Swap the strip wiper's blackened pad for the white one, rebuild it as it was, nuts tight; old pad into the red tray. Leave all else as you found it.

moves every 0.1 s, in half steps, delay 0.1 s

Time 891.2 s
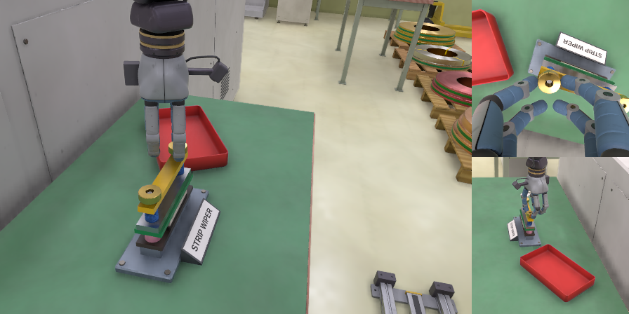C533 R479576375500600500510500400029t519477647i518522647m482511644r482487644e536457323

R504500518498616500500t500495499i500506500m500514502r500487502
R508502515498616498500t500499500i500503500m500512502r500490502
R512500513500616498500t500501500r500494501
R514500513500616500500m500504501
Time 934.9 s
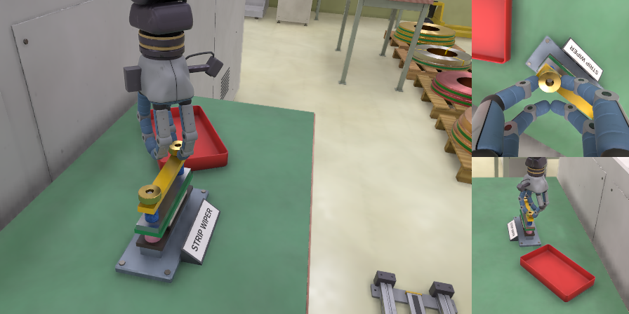C533 R479576373500600500557500418024t519480647i518520646m482507643r482491643e536457322

Ri502493498m500504501r500496501
Ri502493498
R500500500500504500500t500503499i501496499m500501500r500499500
R500500500500508500500t499500500i500499500m500498500r500502500
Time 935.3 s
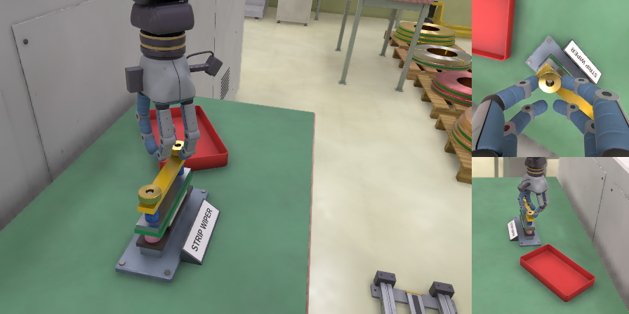C533 R479576373500600500558500418025t519479647i518520647m482511644r482488644e536457322

R498500502500520500500i500501500m500498500r500502500
R498500504500534500500t500499500m500499500r500501500
R497502508500560500500i500501500m500501500r500499500
R497500512500588500500t500499500i500501500m500502500r500498500
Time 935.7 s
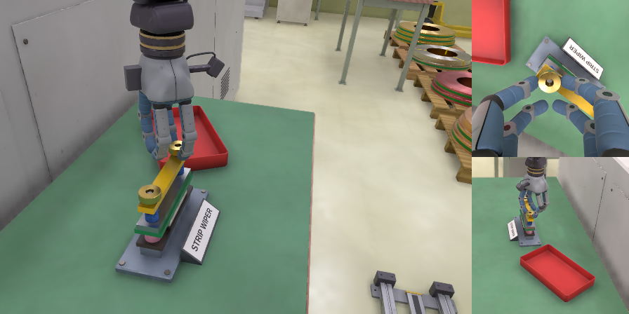C533 R479576374500600500542500409028t518477647i518522647m482510644r482489644e536457323

R498500516500608500500t500496499i500505500m500506500r500494500
R500500518498614500500t500492499i500507500m500514502r500487502
R504502518498616500500t500494499m500514502r500487502
R508500515498616500500t500498500i500503500m500512502r500489502
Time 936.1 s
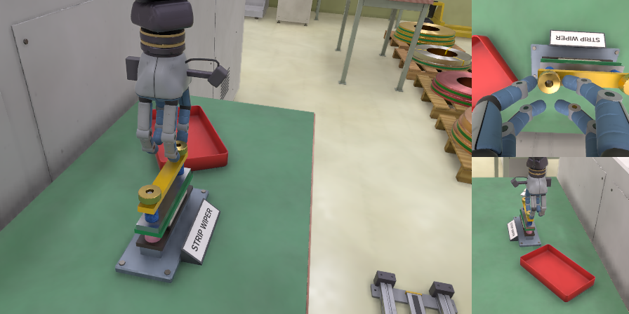C533 R479576377500600500470500405039t519472646i518526647m482518645r482481645e535458325

R512500513500616498500
R514500513498616498500m500504501
R515502508498616500500t500501500r500498500
R517500506500616500500
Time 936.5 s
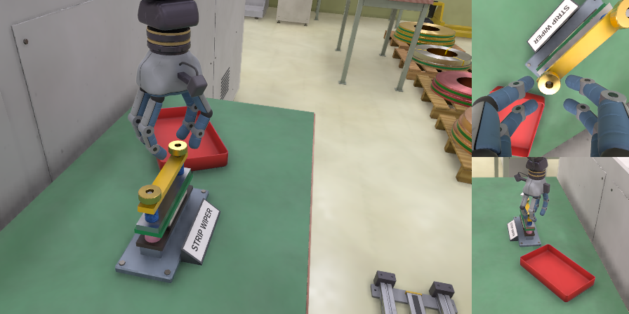C533 R481576379500600500415500448041t519471647i518528647m482527646r482473646e536458326

R518500502500616500500
R518500498500616500500
R517500494498616500500
R515500490498616500500
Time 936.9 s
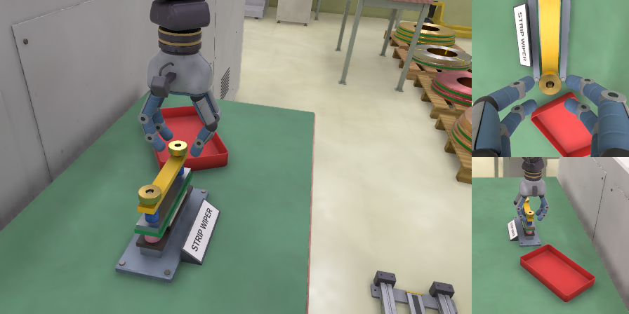C533 R485576380500600500407500536040t519472646i518528647m482528647r482472646e538457325

R513500488498616500500
R509500487500616498500
R506500485500616498500
R504500483500616500500
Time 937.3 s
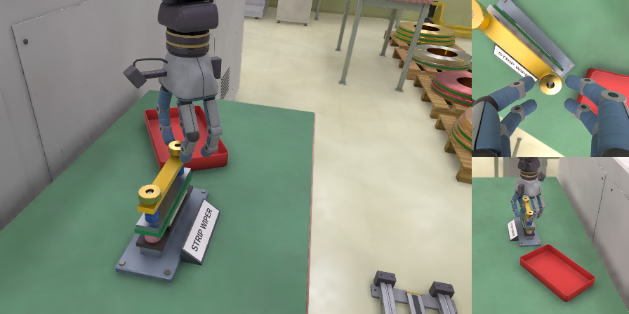C533 R487576377500600500462500592040t519472646i518528647m482528647r482472646e540456323

R502500482498616500500
R498500482498616500500
R494500485498616500500
R490500485500616500500
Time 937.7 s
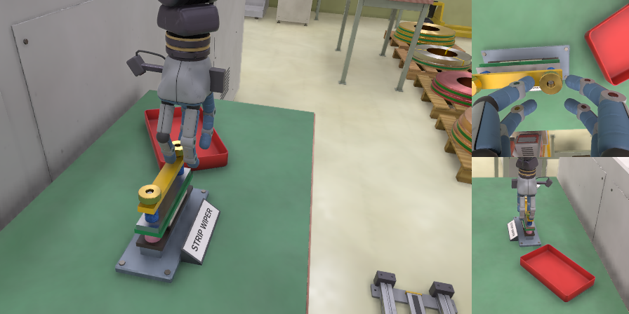C533 R487576374500600500541500591040t519472646i518528647m482528647r482472646e540455322

R486502487500616500500
R485500490500616500500
R483500494498616500500
R483500496498616500500
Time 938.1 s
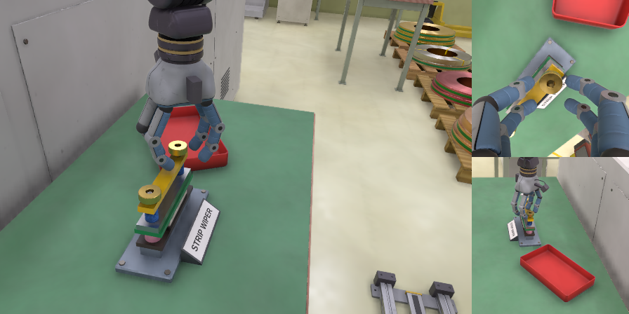C533 R485576372500600501591500542040t519472646i518528647m482528647r482472646e539455321

R482500500498616500500
R482500504498616500500
R487500506500592500500
R494500503500548498500
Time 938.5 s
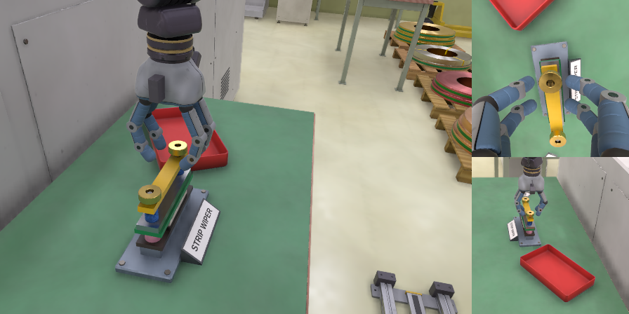C533 R482576372499600500593500463040t519472646i518528647m482528647r482472646e537456321

hold
hold
hold
Rt500503500i500496500m500496500r500503500
Rt500507500i500495500m500495500r500506500
